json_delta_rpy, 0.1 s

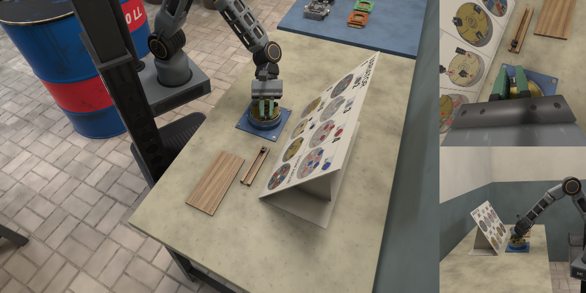R 174 -488 75, -47 -66 -59, -81 58 0, 15. Base. Camera -248 -947 706, 28 54 -79, 85 -53 -5

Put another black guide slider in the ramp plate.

{"arm": {"grip": 0.27}}
